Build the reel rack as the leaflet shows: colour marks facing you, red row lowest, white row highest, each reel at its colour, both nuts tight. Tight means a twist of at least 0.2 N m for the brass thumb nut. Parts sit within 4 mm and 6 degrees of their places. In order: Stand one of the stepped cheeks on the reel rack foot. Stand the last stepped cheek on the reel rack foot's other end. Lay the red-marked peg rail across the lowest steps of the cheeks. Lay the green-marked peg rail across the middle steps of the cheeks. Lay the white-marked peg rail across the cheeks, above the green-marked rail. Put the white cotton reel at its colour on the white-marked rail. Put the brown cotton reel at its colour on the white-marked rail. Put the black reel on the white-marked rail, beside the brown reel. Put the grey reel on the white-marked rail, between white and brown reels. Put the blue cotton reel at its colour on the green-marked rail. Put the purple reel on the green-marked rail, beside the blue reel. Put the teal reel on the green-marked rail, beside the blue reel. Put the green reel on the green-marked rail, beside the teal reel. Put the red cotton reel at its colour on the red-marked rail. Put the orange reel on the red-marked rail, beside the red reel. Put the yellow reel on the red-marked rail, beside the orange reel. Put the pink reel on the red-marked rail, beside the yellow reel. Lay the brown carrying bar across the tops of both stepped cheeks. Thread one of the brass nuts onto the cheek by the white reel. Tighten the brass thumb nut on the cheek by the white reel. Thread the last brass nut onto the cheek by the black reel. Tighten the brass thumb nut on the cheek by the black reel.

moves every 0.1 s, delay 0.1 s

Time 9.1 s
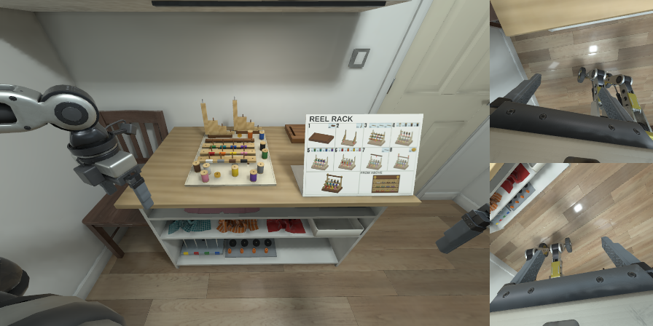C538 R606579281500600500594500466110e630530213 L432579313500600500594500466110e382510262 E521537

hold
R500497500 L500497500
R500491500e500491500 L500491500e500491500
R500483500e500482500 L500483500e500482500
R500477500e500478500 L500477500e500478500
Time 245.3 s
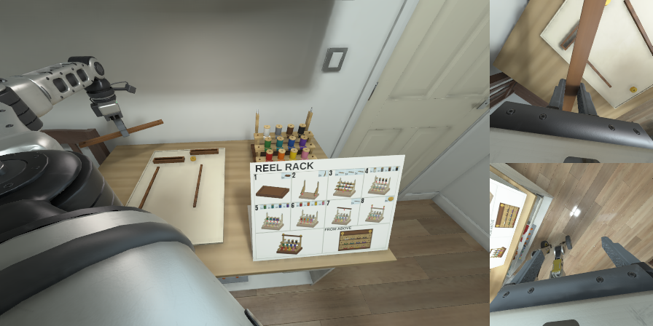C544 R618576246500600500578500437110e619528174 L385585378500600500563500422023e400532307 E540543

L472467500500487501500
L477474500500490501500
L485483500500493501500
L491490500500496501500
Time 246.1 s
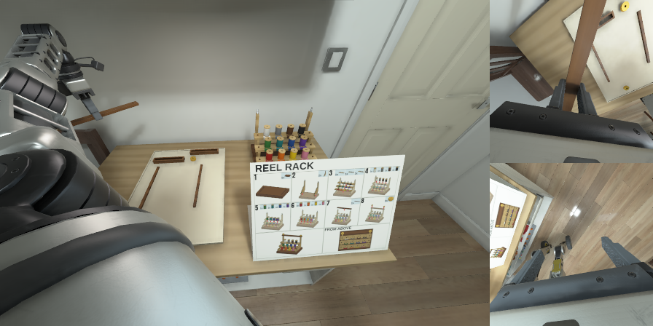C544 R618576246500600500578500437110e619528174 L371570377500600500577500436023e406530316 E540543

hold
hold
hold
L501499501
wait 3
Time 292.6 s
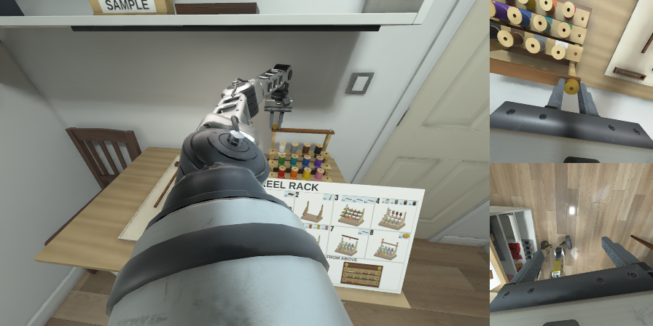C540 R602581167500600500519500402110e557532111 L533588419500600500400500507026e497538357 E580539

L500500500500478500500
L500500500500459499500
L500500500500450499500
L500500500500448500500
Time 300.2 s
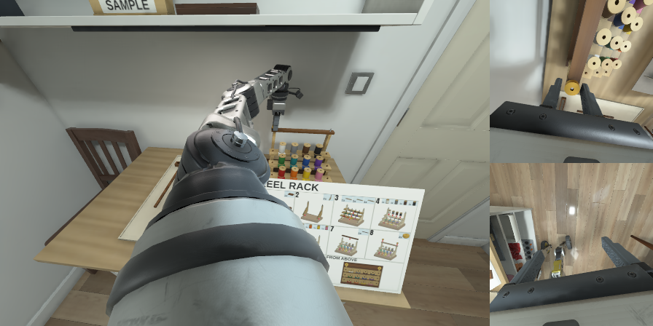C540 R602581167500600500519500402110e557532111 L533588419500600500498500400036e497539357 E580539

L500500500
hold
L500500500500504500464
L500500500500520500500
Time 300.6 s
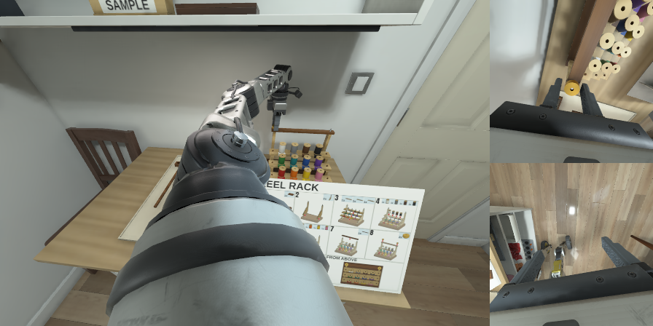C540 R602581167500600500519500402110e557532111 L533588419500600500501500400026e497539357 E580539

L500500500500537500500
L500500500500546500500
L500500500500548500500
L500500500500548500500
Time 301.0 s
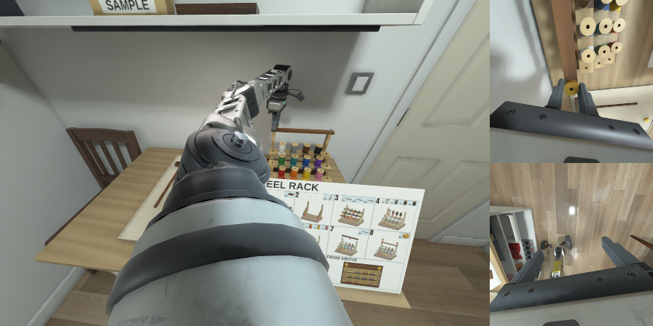C540 R602581167500600500519500402110e557532111 L533588419500600500451500413026e497539357 E580539

L500500500500545500500
L500500500501529500500
hold
hold
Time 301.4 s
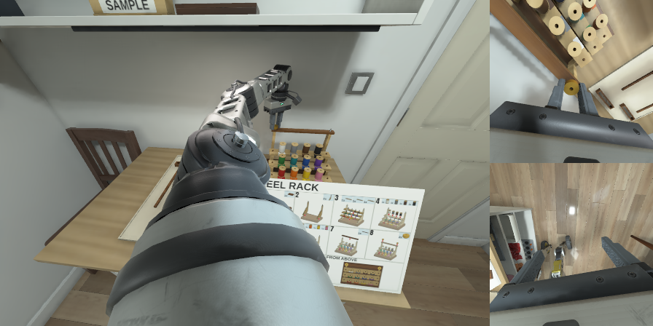C540 R602581167500600500519500402110e557532111 L533588419500600501415500448025e497539357 E580539

hold
L501500500500502500516
hold
hold
hold
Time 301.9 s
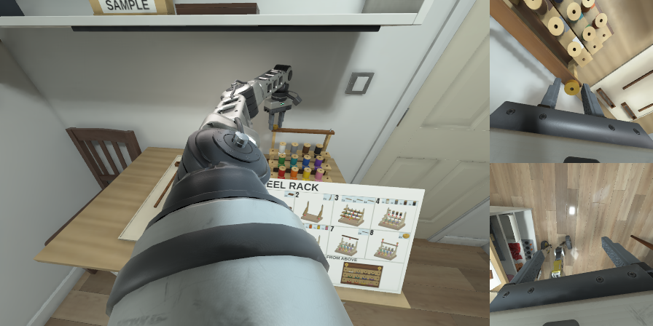C540 R602581167500600500519500402110e557532111 L533588419500600501414500449041e497539357 E580539

L499493500
L499479500
L500467499500498500500
L501461496500494500500
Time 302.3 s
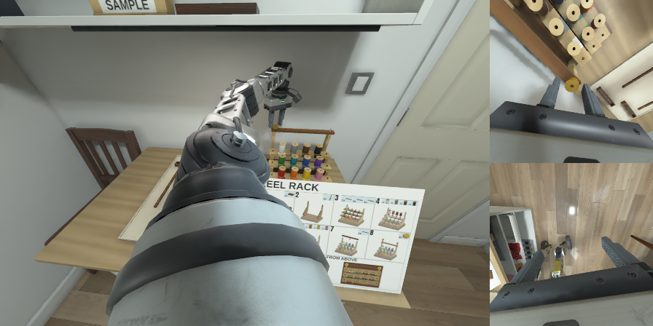C540 R602581167500600500519500402110e557532111 L533582419500600501414500449041e498537357 E580539

L501470491499489500503
L500489487499485500500
L500505486500482500500
L500511485500481500500
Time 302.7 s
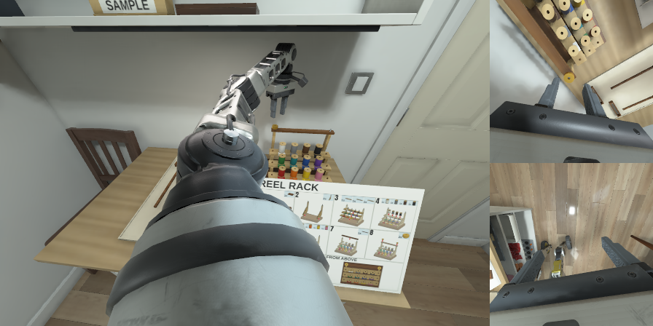C540 R602581167500600500519500402110e557532111 L534573415500600500424501435044e493536357 E580539

L501512484499481500500
L501512484499481500500
L501513485500481500500
L501512485500481500500
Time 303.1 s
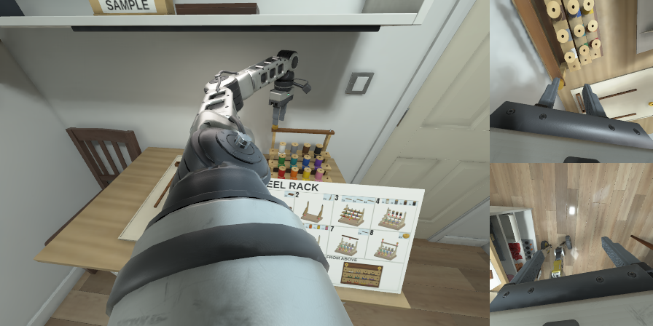C540 R602581167500600500519500402110e557532111 L534578409500600500443500418044e486534356 E580539

L501512485499481500500
L501512485499481500500e488497499
L501512485500481500500e489497498
L501511485500481500500e490497498
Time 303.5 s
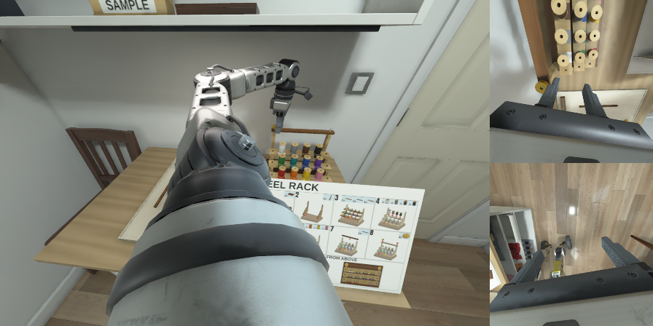C540 R602581167500600500519500402110e557532111 L535583402499600500469500405044e480531355 E580539

L501512485500481500500
L501512485500481499500
L501512485499481500500
L501512485499481500500
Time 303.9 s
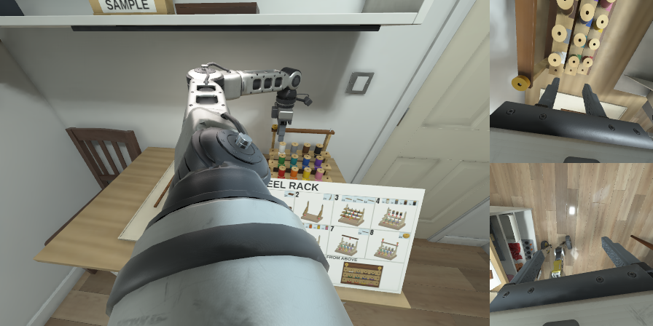C540 R602581167500600500519500402110e557532111 L535588396500600501498501400044e476530354 E580539

L501512485500481500500
L501512485500481500500
L501512485500481500500
L501512485500481500500
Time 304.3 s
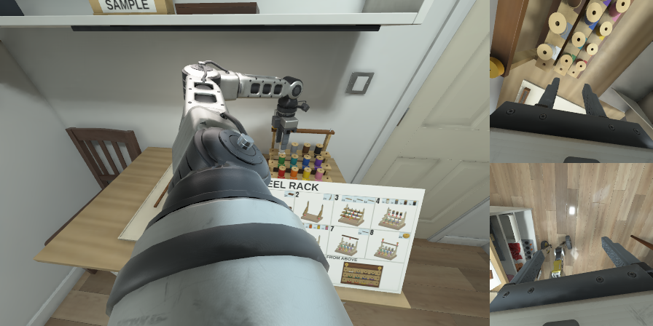C540 R602581167500600500519500402110e557532111 L536593389500600500527500404044e474528354 E580539

L500512485500481500500
L501512485500481500500
L501512485500481500500
L501512485499481500500
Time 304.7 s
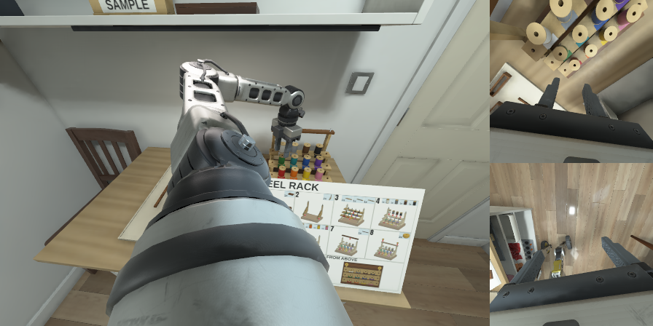C540 R602581167500600500519500402110e557532111 L536600382499600501556501417044e473527353 E580539

L501512485499481499500
L501512485500482499500
L501512485500482500500
L501512485500481500500
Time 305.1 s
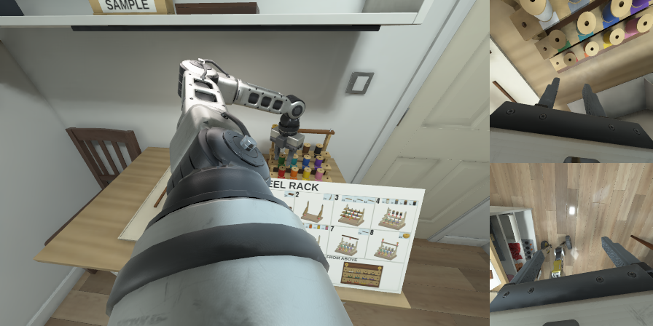C540 R602581167500600500519500402110e557532111 L537605375500600500577500436044e472526353 E580539

L501512485500481500500
L501512485500481500500
L501512484500481500500
L501511485500482500500
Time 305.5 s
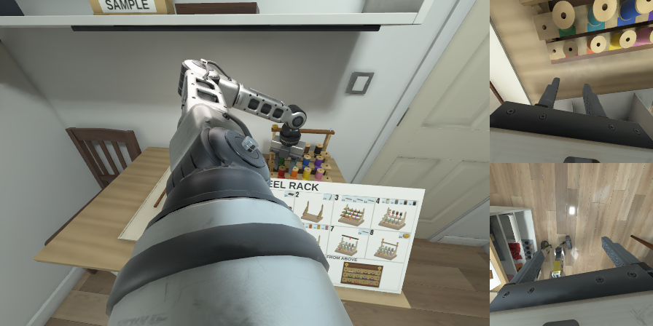C540 R602581167500600500519500402110e557532111 L538610369500600500591500458044e473527353 E580539

L501510487500483500500
L501509489500486500500
L501507492499490500500
L500504495499494500500
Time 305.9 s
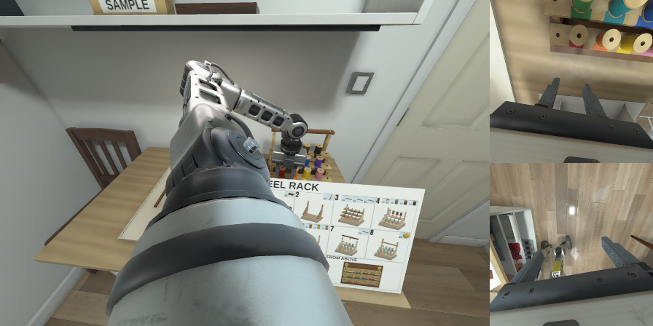C540 R602581167500600500519500402110e557532111 L538614364500600500598500482044e474527354 E580539

L500502497500496500500
hold
hold
hold
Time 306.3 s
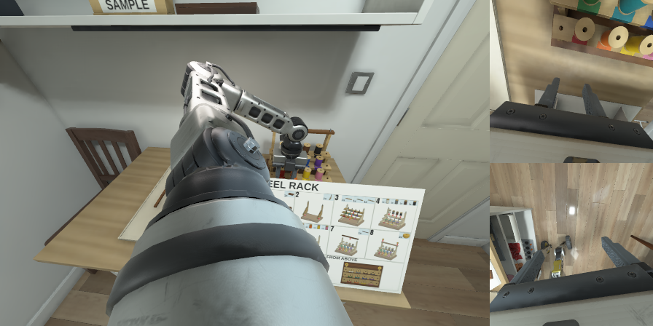C540 R602581167500600500519500402110e557532111 L538615362500600500599500489044e474528354 E580539

B497500503
B489500513
B478499528
R498499501 L497500501 B467499542
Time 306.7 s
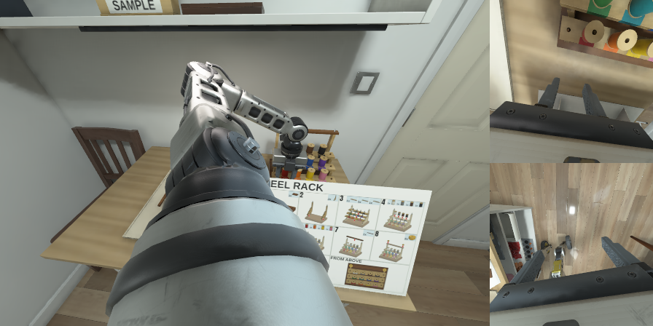C540 R602581167500600500519500402110e556532111 L538615362499600500599501488044e476528354 E580539

B458498554
B450497563
R500500500 L499499500 B445497569
B443497572
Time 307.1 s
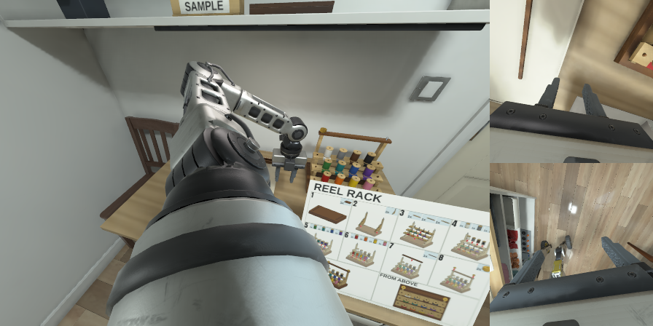C540 R602581167500600500519500402110e557531110 L538615362499600500599501488044e480528355 E580539

B444496572
R500500500 L500500499 B447496568
B452497561
B460498552
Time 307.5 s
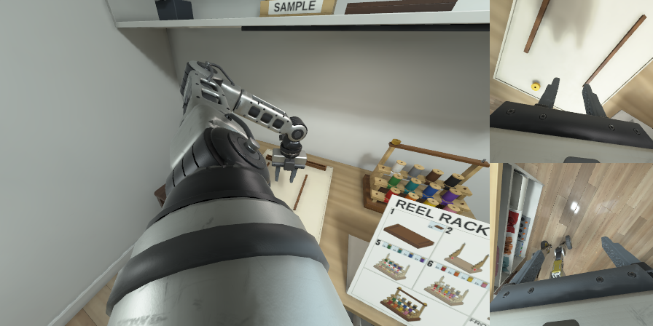C540 R603581167500600500519500402110e557532110 L538615362500600500599500488044e480527355 E580539

B469498541
L502500500 B479499527
R501501499 L503500499 B491500512
R501501498
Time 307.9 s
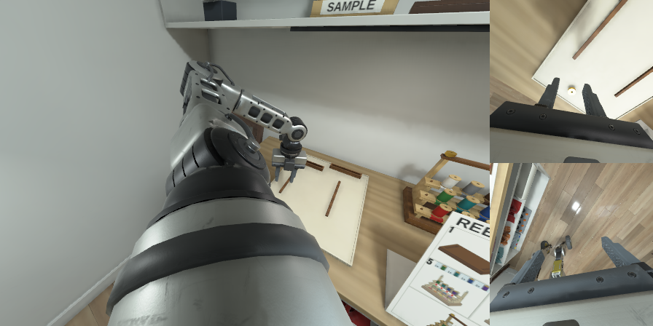C540 R603581167500600500519500402110e558532111 L538615362500600500599500488044e475527354 E580539

R502501499
L501500500
hold
hold
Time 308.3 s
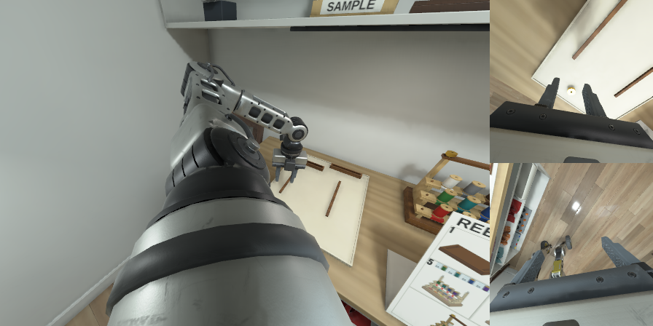C540 R602581167500600500519500402110e557532111 L538615362500600500599500488044e474528354 E580539

hold
R500500500
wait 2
E499500
E487499
E461499
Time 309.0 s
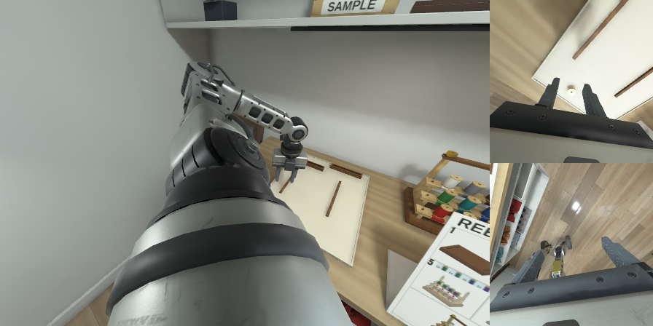C540 R603581167500600500519500402110e557532111 L538615362500600500599500489044e474528354 E580539

E428497
E396496
E374495
E366495
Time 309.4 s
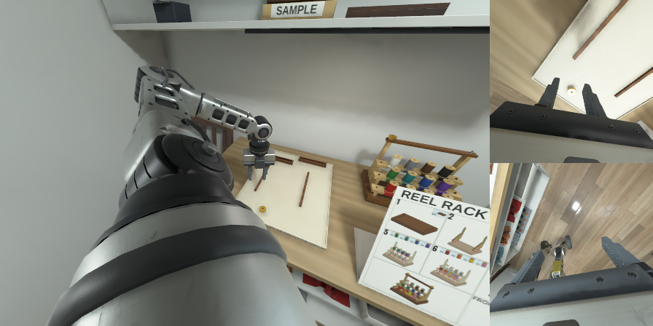C539 R614581194500600500543500410110e584532128 L503615366500600500599500514044e444528343 E565538

E373495
E394496
E427498
hold
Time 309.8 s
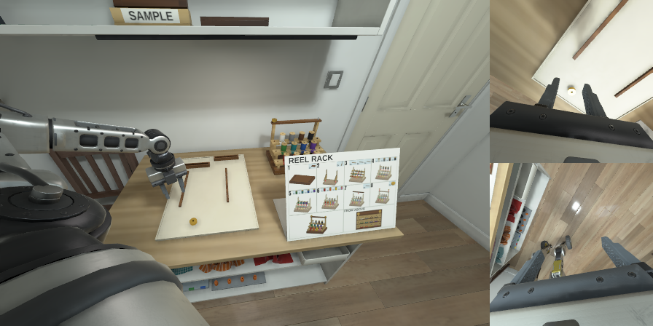C538 R614582263500600500587500450110e626532192 L424616342500600500574500567044e389528289 E531537

hold
hold
hold
hold
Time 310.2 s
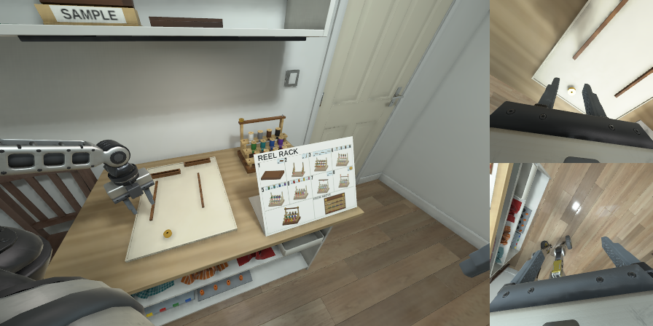C538 R610582273500600500591500458110e628532203 L414616335500600500568500574044e383528279 E526537

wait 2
L502494499500498500500
L504491497500494500500
L508497495500489500500
L511506494500485500500
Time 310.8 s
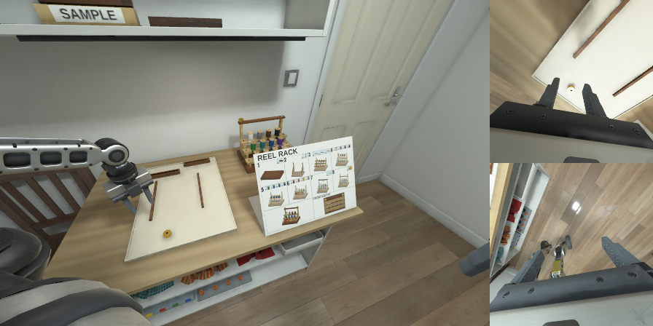C538 R610582273500600500591500458110e628532203 L415614334500600500564500576044e383528278 E526537

L513512493500482500500
L513513492500481500500
L513513491500482500500
L513512491500482500500
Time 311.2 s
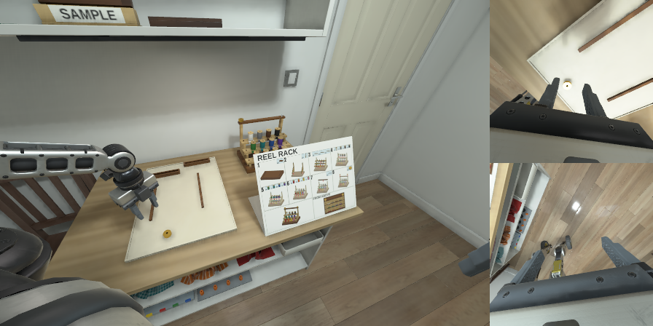C538 R610582273500600500591500458110e628532203 L421619331500600500540500592044e384530280 E526537

L514512492500481500500
L514512492500481500500
L512512492500482500500
L512512493500483500500
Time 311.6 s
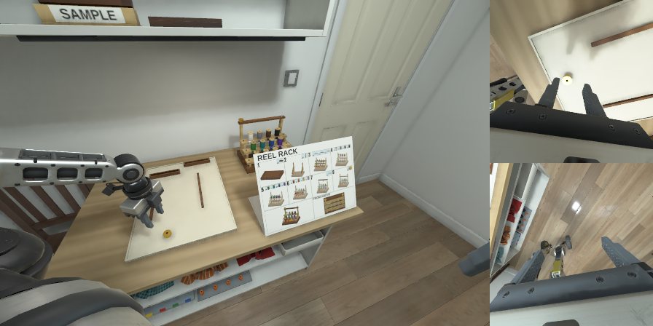C538 R610582273500600500591500458110e628532203 L427624327500600500513500599044e385532283 E526537

L510512494500485500500
L508513495500489500500
L504512497501494500500
L502510499
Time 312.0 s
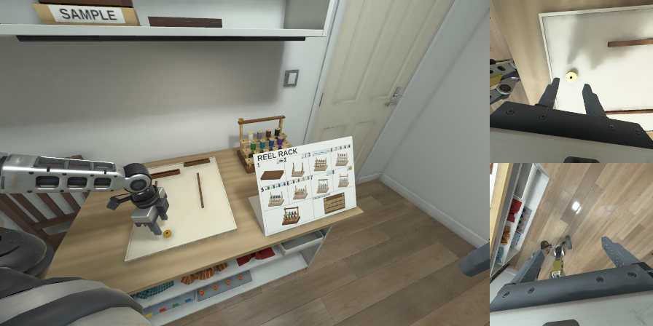C538 R610582273500600500591500458110e628532203 L431629325500600500494500600044e386535285 E526537

L500506500
hold
hold
hold
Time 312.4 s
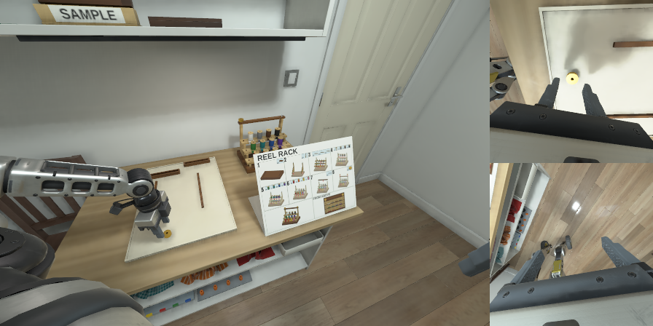C538 R610582273500600500591500458110e628532203 L431632325500600500492500600044e386536286 E526537

hold
L500509501
L501518502
L501521501499500499500
L500519501
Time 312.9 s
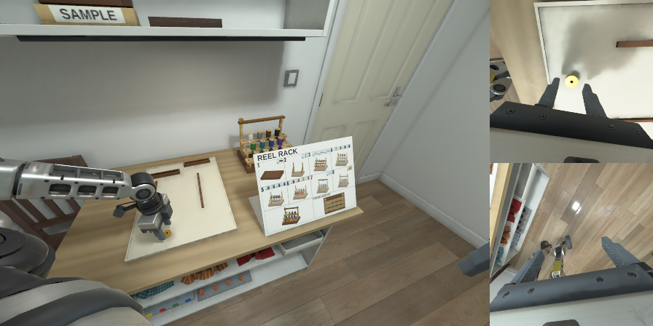C538 R610582273500600500591500458110e628532203 L431637325500600500492500600044e387538287 E526537

L500514500
L500508500
hold
L500501500
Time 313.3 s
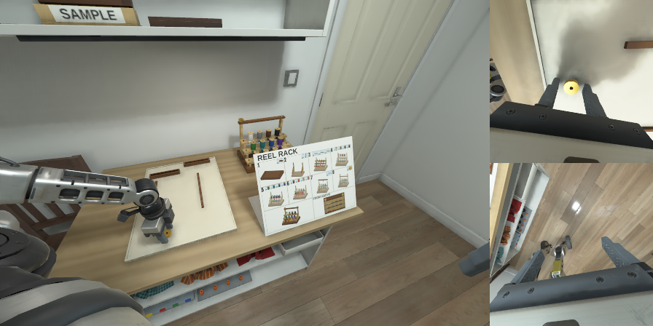C538 R610582273500600500591500458110e628532203 L431642325501600499492501600044e388542289 E526537

L500500500501500500460
L500500500500500500460
L500500500500500500460
L500500500500500500490
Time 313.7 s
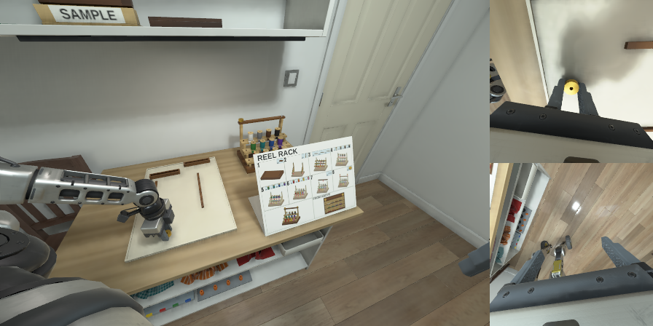C538 R610582273500600500591500458110e628532203 L431642325500600500492500600025e388542289 E526537

L500500500500500500490
L500500500500500500490
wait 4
L499489501
L497478502500498500500
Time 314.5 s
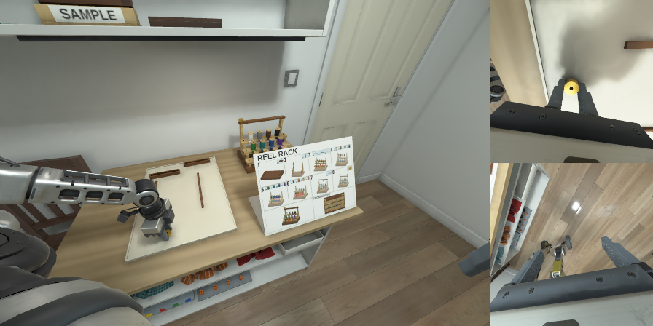C538 R610582273500600500591500458110e628532203 L431642325501600500492500600025e388542289 E526537

L490474505500494500500
L482473509500490500500
L475469513500487500500
L470464516499484500500
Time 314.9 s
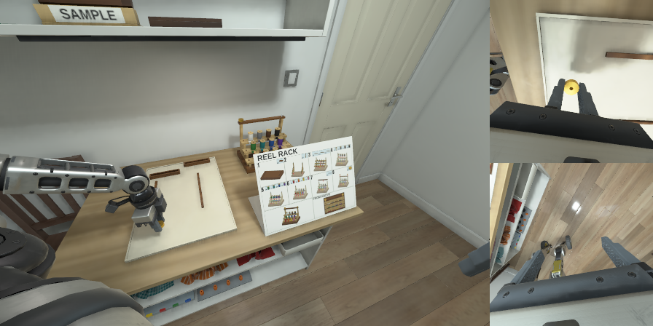C538 R610582273500600500591500458110e628532203 L425630328500600500481500598025e386535285 E526537

L469462517500483500500
L469462517500483500500e495489485
L469462517500482500500
L468462516500482500500
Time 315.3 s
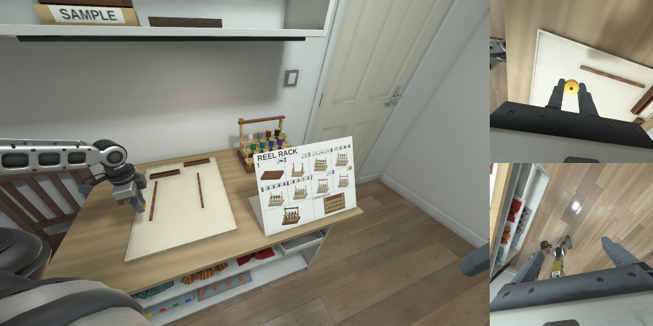C538 R610582273500600500591500458110e628532203 L410611336501600500454500589025e383527276 E526537

L468462516500483501500
L468462517500483501500
L469463517499482500500
L469463517499482500500
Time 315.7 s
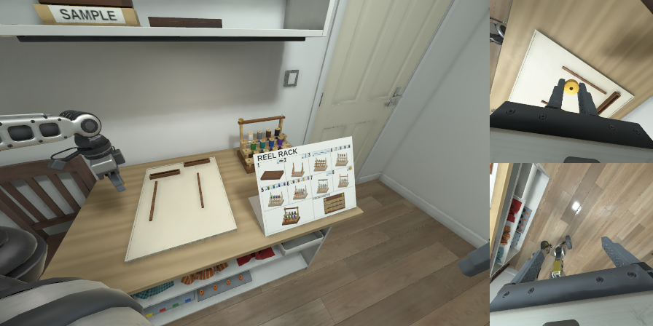C538 R610582273500600500591500458110e628532203 L398596342500600500434500575025e382525274 E526537

L470464516500483501500
L471465515500484501500
L475470513500487500500
L481477511500490500500
